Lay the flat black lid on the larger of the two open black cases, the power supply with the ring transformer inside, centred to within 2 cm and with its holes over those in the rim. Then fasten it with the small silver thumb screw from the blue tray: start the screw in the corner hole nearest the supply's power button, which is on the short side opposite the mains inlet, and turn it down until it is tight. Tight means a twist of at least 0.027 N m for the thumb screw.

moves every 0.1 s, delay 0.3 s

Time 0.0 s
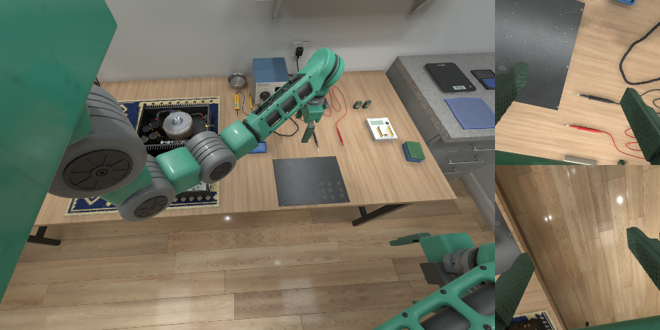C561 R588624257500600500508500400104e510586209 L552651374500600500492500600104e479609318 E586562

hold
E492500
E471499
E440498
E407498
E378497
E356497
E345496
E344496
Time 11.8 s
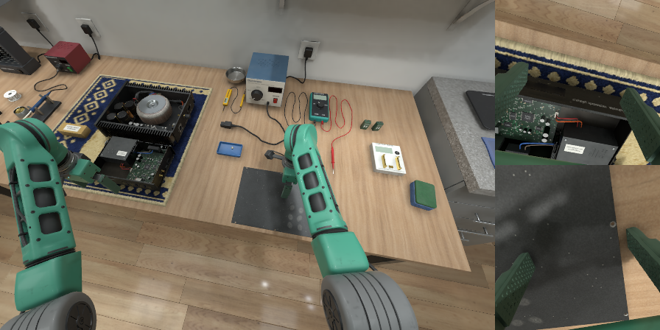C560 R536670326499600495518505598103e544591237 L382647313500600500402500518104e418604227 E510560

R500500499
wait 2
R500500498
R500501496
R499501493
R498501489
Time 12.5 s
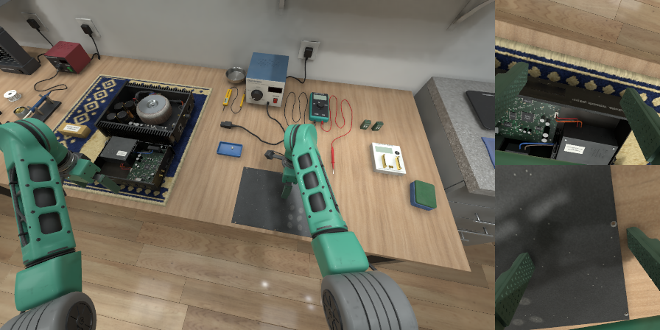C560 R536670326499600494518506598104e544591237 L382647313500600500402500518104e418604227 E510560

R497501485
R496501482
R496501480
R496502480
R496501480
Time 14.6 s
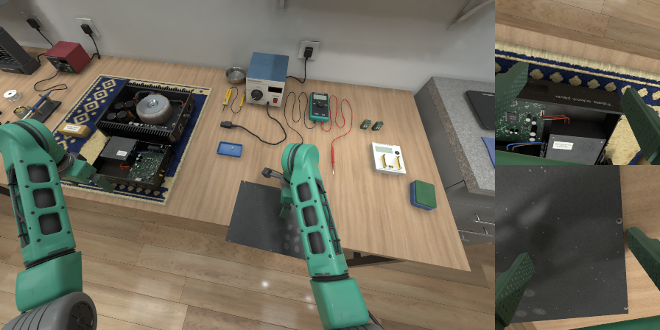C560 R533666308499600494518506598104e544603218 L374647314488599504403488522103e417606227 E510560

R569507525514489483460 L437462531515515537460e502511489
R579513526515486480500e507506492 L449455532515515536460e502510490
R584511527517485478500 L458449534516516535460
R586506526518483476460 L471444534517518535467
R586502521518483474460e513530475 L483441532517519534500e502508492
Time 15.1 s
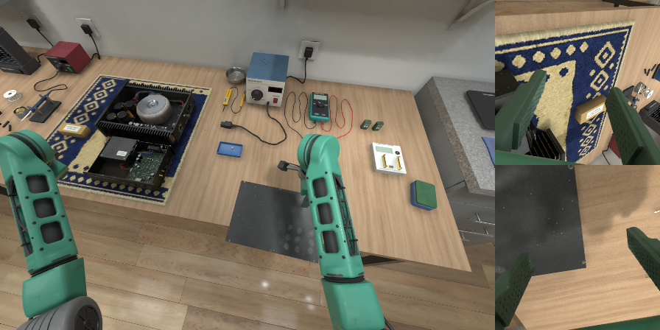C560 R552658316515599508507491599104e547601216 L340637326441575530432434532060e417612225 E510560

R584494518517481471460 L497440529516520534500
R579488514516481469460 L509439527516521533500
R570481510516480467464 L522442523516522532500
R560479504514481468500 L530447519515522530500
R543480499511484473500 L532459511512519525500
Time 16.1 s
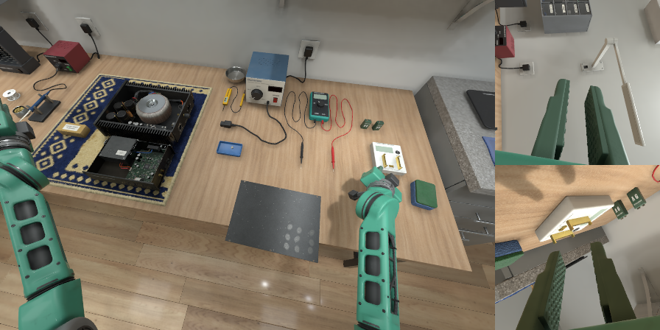C560 R620652334556543570432475570028e558619199 L339588351449478583536407497018e420613218 E510560

R507475478508482467500 L567483490509525529500e500498494
R498476473508481465500 L573491483508527530500
R487478469507480465500 L575502477507528531500
R478482465506480465500 L574511471507527531500
R469487460506480465500 L572523465506527531500
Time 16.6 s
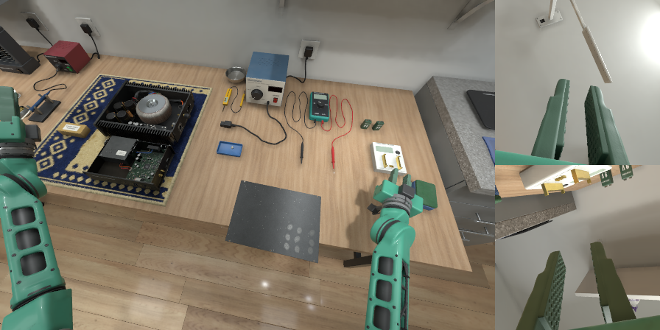C560 R627642329550513586414500550028e557623188 L360578350487455589562427472018e421607215 E510560

R461492456506480465500 L568534459504527531500
R453497452505480465500 L563544455502527532500e500502496
R447503450505480465500 L555551452502526533500
R443509446505479466500 L546557451501524532500
R440516443504479466500 L536558453500522530500
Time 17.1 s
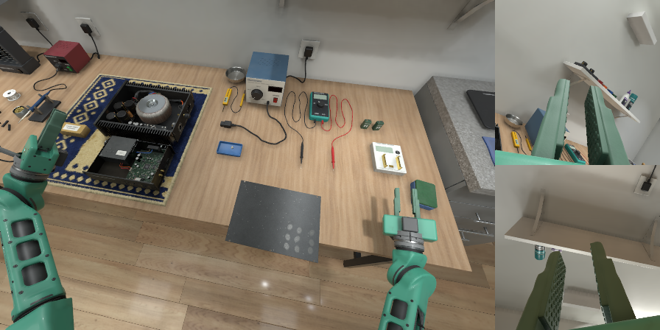C560 R615635311516482597416549523028e550629174 L396585335550458576569466436018e421610212 E510560

R438520441503479467500 L525549462500517524500e501500497
R437525440503478468500 L515535473500513517500e500498499
R440529440503478470500 L508519486500507509500e500498500
R443532441503479472500 L503508494500503504500
R452536450502482476500 L501501499
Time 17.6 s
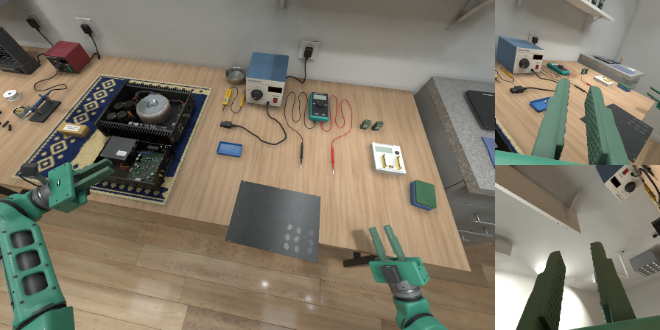C560 R587639279473480594452588505028e536626159 L417610311587493548548496412018e421610207 E510560

R463541463502485481500
R477542482501490488500
R489542497500494494500
R497534505
R501525506500499499500
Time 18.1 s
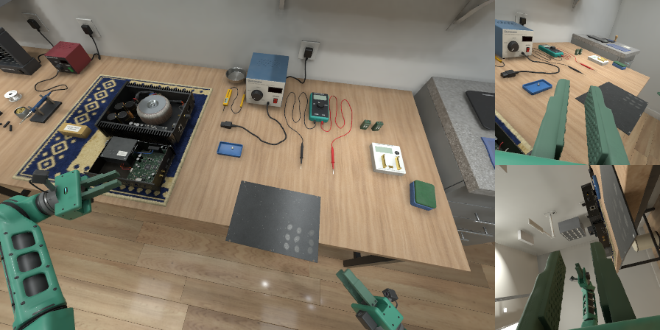C560 R562656253440496580494600500028e525624155 L419616307590500543543500410018e421610207 E510560

R501513504
R500506501
hold
hold
hold
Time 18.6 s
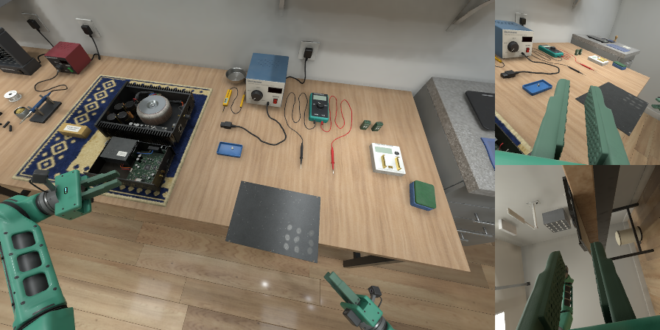C560 R559671253435499576500600500028e531627158 L419616308590500543543500410018e421610207 E510560

R496500505500500500496
R491500510
R484500517
R480500522
R478501525
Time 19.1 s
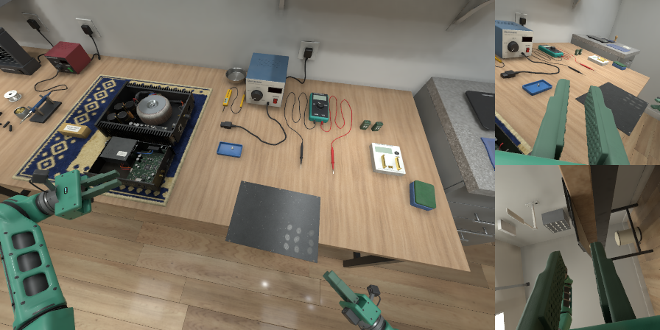C560 R558671254435500576500600500028e531627158 L419616308590500543543500410018e421610207 E510560

R479501524500501500500
R481500522
R483500519
R488500515
R492500510
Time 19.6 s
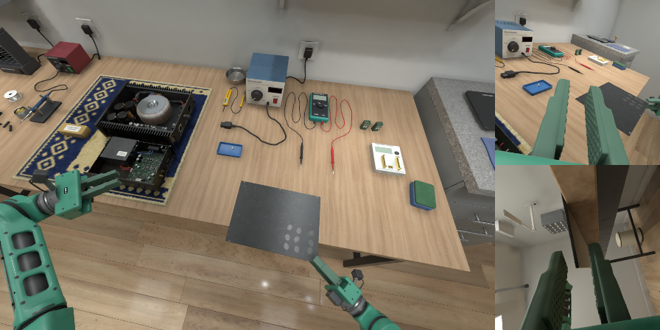C560 R548672265436499576500600500024e534628154 L419616308590500543543500410018e421610207 E510560

R496500505
hold
hold
R500500500500500500476
hold
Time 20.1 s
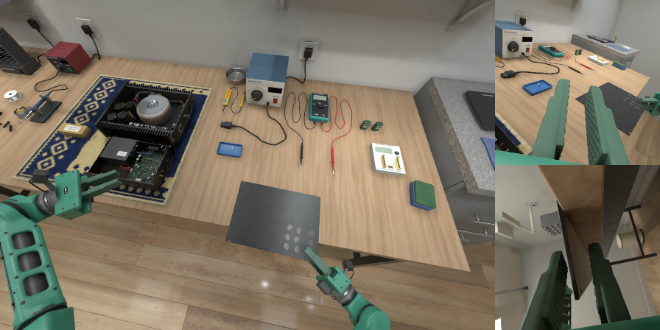C560 R544671271436500577500600500024e537628153 L419616308590500543543500410018e421610207 E510560

hold
hold
hold
hold
hold
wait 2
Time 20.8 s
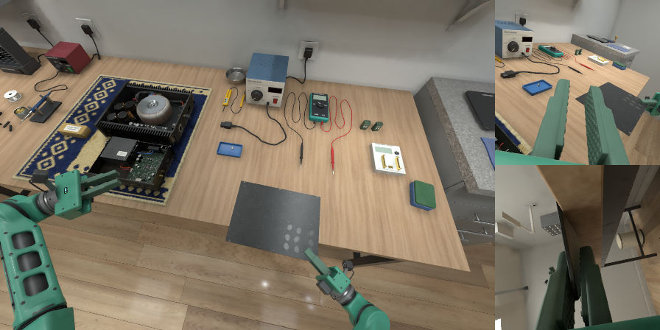C560 R544671271436500577500600500004e537628153 L419616308590500543543500410018e421610207 E510560

hold
R500496500
R500490500501500501500
R501477500
R501464501503500502500
R501450502504500503500
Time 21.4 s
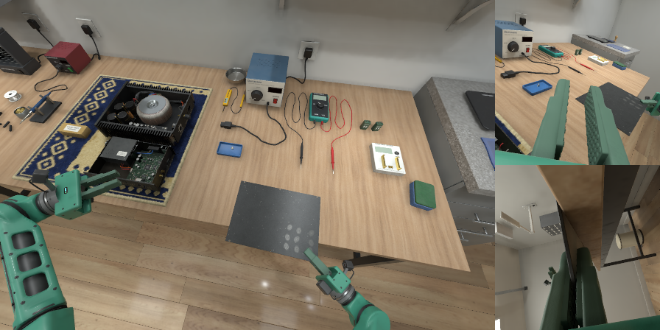C560 R543671271436500577500600500003e537628153 L419616308590500543543500410018e421610207 E510560

R500444501
R500443501
R500448501
R500460501
R500473500
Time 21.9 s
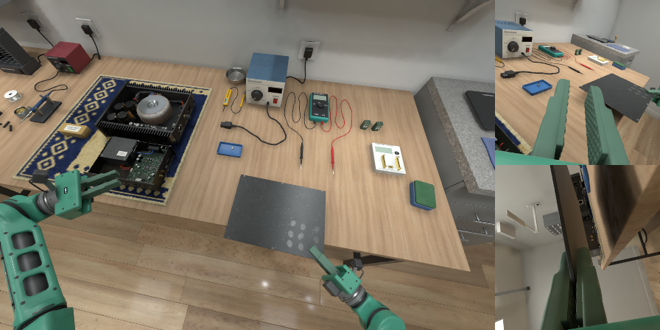C560 R544654271436501577500600499003e534625148 L419616308590500543543500410018e421610207 E510560

R500486500
R500493500
hold
hold
hold
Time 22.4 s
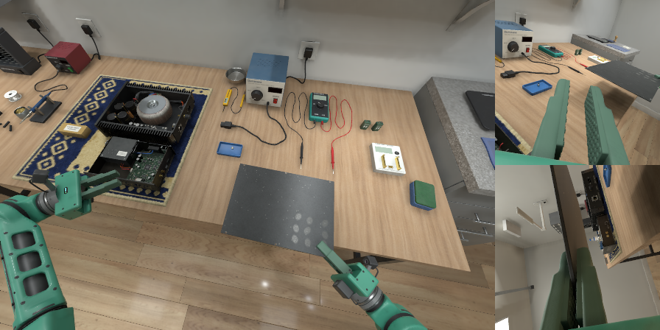C560 R544638271436500577500600500003e532622145 L419616308590500543543500410018e421610207 E510560

B501502500
B502508500
B505518500
B508528500
B511536500
R499498502503500503500 B513544501
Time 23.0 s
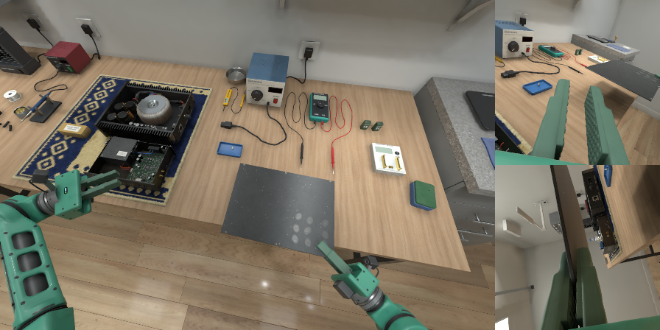C560 R543637271436500577500600500003e531622146 L419616308590500543543500410018e420610207 E510560

R499498501504500503500 B515551501
B517558500
B519562500
B520566500
R499498501503500503500 B520567501
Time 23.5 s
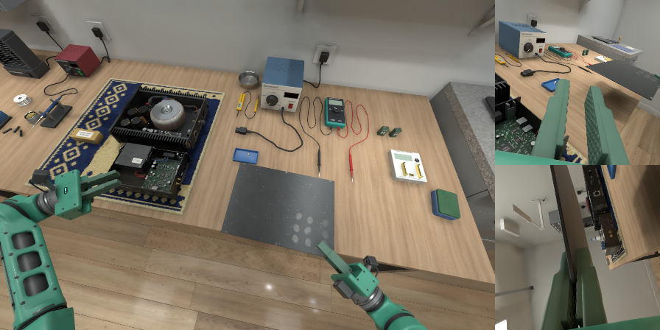C560 R539638275436499577499600501003e526623150 L414616312591500543543500409018e415610212 E510560

B520568501
B520568501
B519565500
B518562500
B517558500
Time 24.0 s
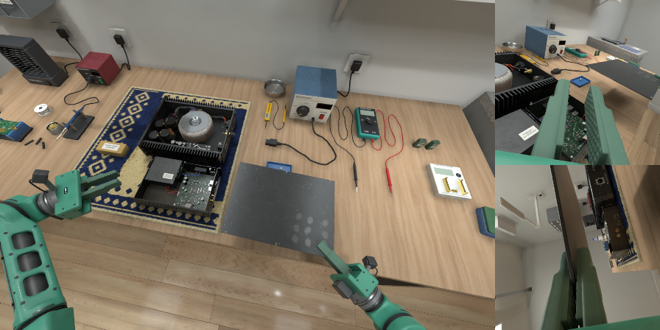C560 R537642274436497577498600502003e525627148 L412620311590500543543500410018e413614210 E510560

B516552501
B514545501
B511537500
B508528500
B506519500
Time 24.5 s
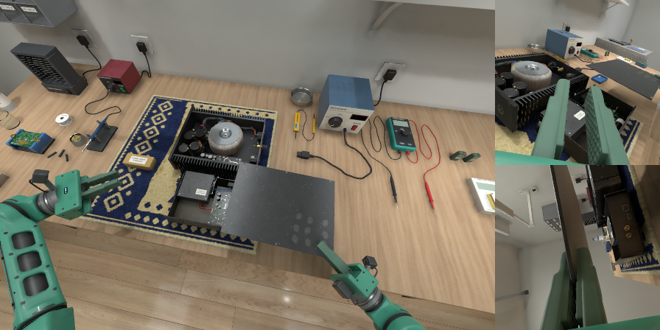C560 R540639277435497576498600502003e530623151 L415616311590500544544500410018e418611210 E510560

B503510500
hold
hold
hold
hold
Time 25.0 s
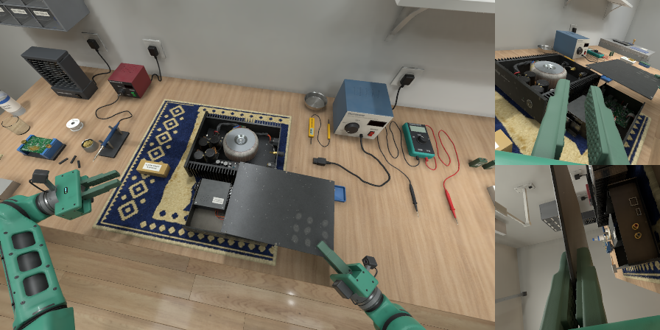C560 R541642276435497576498600502003e531627150 L416620312590500543543500410018e419614211 E510560

hold
hold
R500499501
R498500507
R496500515
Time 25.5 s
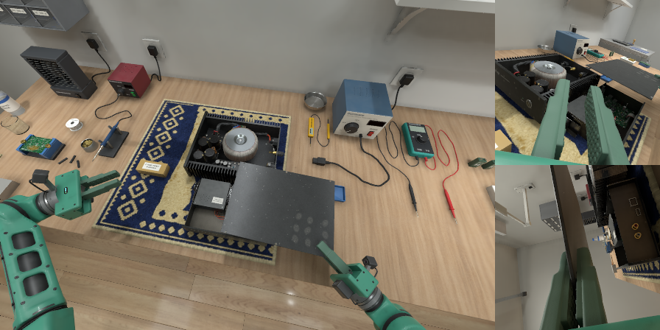C560 R542642276435497576498600502003e531627150 L417620312590500543543500410018e419614211 E510560

R492501527
R489502539502499501500
R485503549502498501500
R483503555502498501500
R482503558
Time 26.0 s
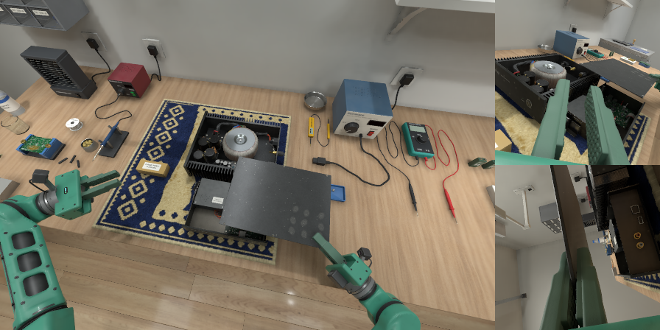C560 R540643283436497577498600502003e534628152 L417620312590500543543500410018e419614211 E510560

R482504559501498501500
R483504558
R484503557
R485505553502499501500
R486506547
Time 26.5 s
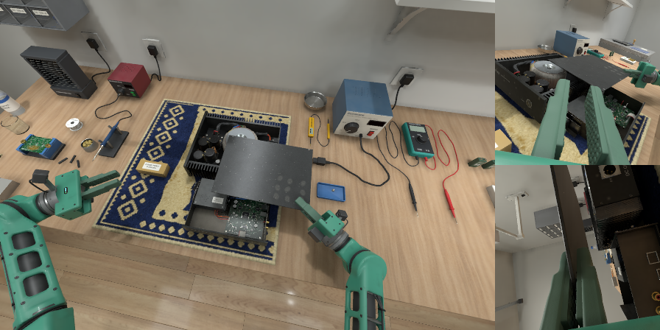C560 R531646310434499575499600501003e546633170 L417620312590500543543500410018e419614211 E510560

R489507538
R492506528
R495506518
R497502511
R499500505
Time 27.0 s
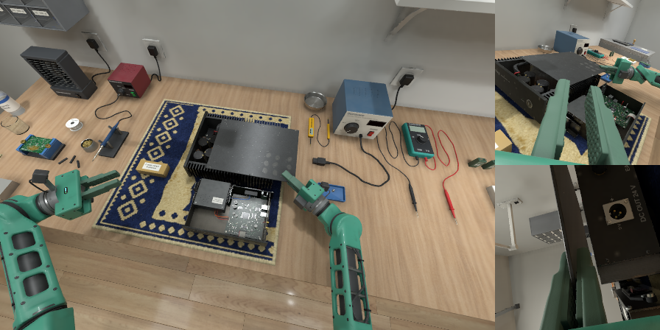C560 R524650333433499574500600500003e551632193 L417620312590500543543500410018e419614211 E510560

hold
R500498500
hold
hold
hold
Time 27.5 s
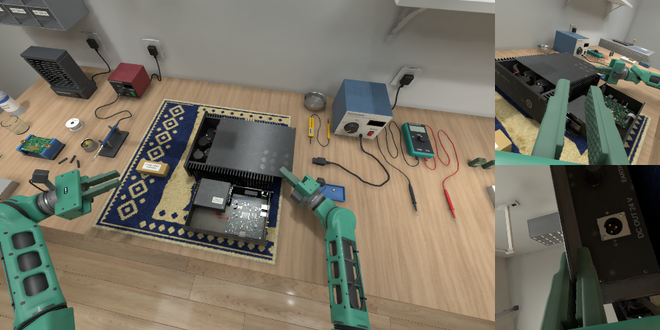C560 R523652337433500574500600500003e551631199 L417620312590500543543500410018e419614211 E510560

hold
R500495501
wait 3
R500498500
R501500500502499502500
R501501500
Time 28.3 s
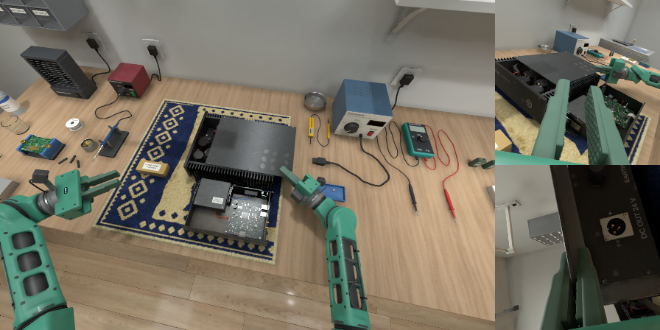C560 R523652337433500574500600500003e551631199 L417620312590500543543500410018e419614211 E510560

R500502500
R500502500
R499502500
hold
R500500500499500500518
hold
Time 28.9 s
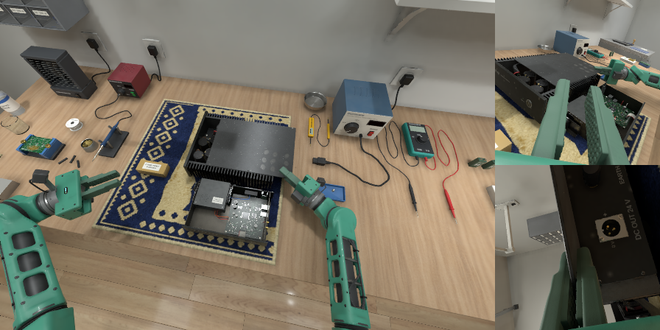C560 R523653337432500574500600500003e552631200 L417620312590500543543500410018e419614211 E510560

R500500500500500500500
R500501500
hold
hold
hold
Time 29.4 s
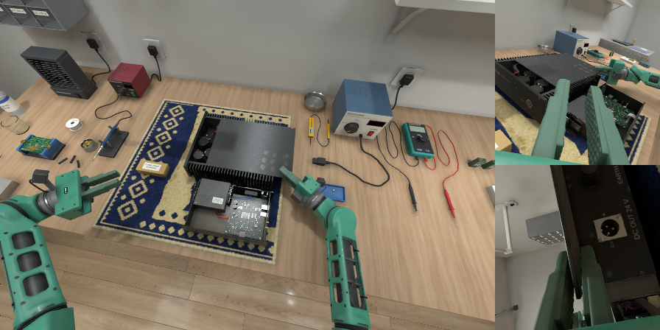C560 R523653337432500574500600500014e552631200 L417620312590500543543500410018e419614211 E510560

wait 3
R500502499
hold
R500502499
hold
hold
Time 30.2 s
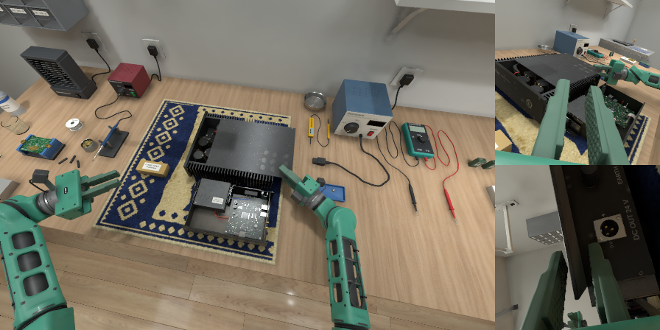C560 R523654337432500574500600500024e552631200 L417620312590500543543500410018e419614211 E510560

R504500496
R510500489
R519499479
R526498471
R529494468499500497500
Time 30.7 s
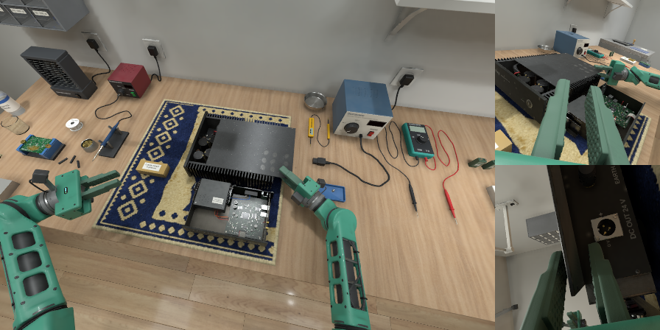C560 R524654336432500574500600500024e552631199 L417620312590500543543500410018e419614211 E510560

R527489470498499494500
R519478480496498486500
R511471491494497478540
R503468506492496470540
R498474518490496465540
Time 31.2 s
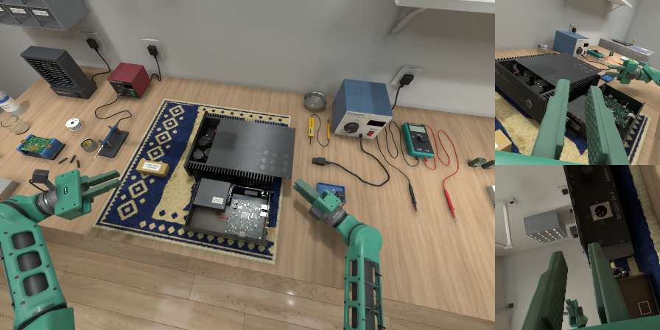C560 R537651322432505573506600498024e551633188 L417620312590500543543500410018e419614211 E510560

R495482530489496463540
R494488536488496461540
R494497539488496461540
R493502540488496461540
R492511541488496461540
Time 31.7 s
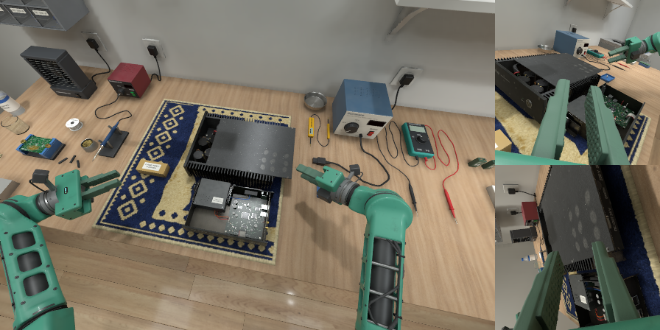C560 R537640329443551565556581486036e552627195 L417620312590500543543500410018e419614211 E510560

R491515541488496462540
R492519536490496467537
R493519528492497473500
R494520516496498484500
R495520508498499492500
